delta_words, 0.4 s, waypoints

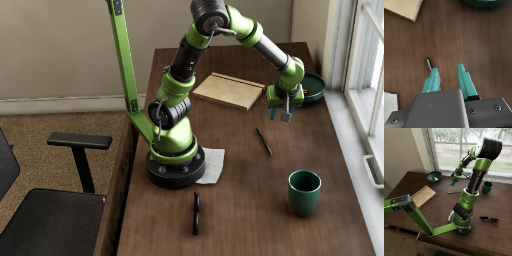R 202 865 1163, -5 92 39, 100 3 5, 35. Camera 950, -4 61 79, 100 7 0

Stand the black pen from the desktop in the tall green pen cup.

R left 34 down 32 near 62 tipaway 7 ccw 8 tipright 1
